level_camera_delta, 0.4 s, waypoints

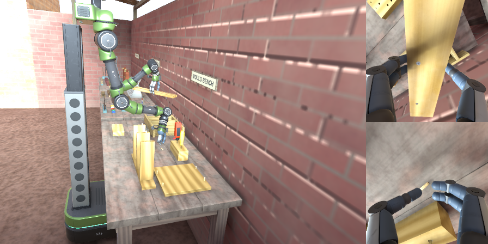R -105 706 1572, -1 100 1, 22 0 98, 17, tips 0 -18 129, 12 17 131, -12 16 131. L -208 396 1971, -4 100 1, 41 1 91, 68, tips 0 43 145, 12 -43 146, -12 -43 146. Base. Camera 745, 3 31 95, 100 -8 0

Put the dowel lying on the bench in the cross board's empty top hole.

R501506499499500499501t500500500i500500500m500500500 L499498500500500500485t500464492i500531492m500531493
